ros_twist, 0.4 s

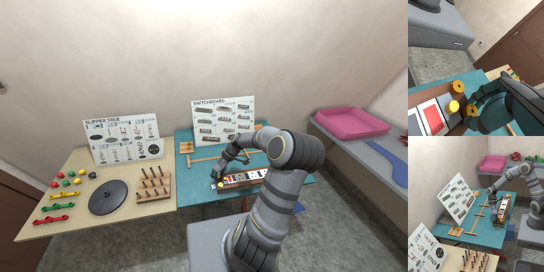R 363 8 65, -1 0 -100, -34 94 0, 18, tips 11 24 104, 21 53 106, 5 57 106. Base. Head -10 44. Camera 19 144 695, 71 -12 -69, -17 -98 0

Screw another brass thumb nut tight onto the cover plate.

twist: {linear: {x: 0.000, y: -0.001, z: 0.000}, angular: {x: 0.00, y: 0.00, z: 0.00}}
gripper: {position: 0.026}
thumb: {thumb_x: 0.003, thumb_y: -0.013, thumb_z: 0.001}
index: {index_x: -0.001, index_y: 0.020, index_z: -0.001}
middle: {middle_x: 0.001, middle_y: 0.013, middle_z: 0.001}
cmd_vel: {linear: {x: 0.000, y: 0.000}, angular: {z: 0.000}}
head: {pan: 0.00, tilt: 0.00}
